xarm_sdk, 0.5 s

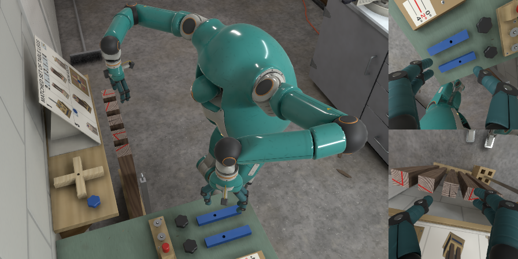R 385 -302 928, 0 0 -100, -7 100 0, 75, tips 0 -47 146, 12 45 147, -12 45 147. L 347 416 1011, 0 0 -100, 76 -65 0, 74, tips 0 46 146, 12 -45 147, -12 -45 147. Base. Camera 729 907 1966, -35 -60 -72, -86 51 -1
right.set_servo_cartesian([385.3, -302.5, 928.0, -179.7, 0.0, -176.0])
right.set_gripper_position(506)
right.move_thumb(0.0, -47.0, 145.7)
right.move_index(11.5, 45.1, 146.6)
right.move_middle(-11.5, 45.1, 146.6)
left.set_servo_cartesian([347.5, 415.8, 1011.0, 179.9, 0.1, 49.3])
left.set_gripper_position(498)
left.move_thumb(0.0, 46.2, 145.7)
left.move_index(11.5, -44.9, 146.5)
left.move_middle(-11.5, -44.9, 146.5)
base.move(0.0, 0.0, 0.0)

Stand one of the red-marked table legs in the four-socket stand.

right.set_servo_cartesian([385.1, -303.0, 928.0, -179.7, -0.1, -176.0])
right.set_gripper_position(508)
right.move_index(11.5, 45.5, 146.6)
right.move_middle(-11.5, 45.5, 146.6)
left.set_servo_cartesian([347.2, 415.2, 1011.2, 179.8, 0.0, 49.3])
left.set_gripper_position(501)
left.move_thumb(0.0, 46.5, 145.7)
left.move_index(11.5, -45.2, 146.5)
left.move_middle(-11.5, -45.2, 146.5)
base.move(48.2, 29.6, -12.3)
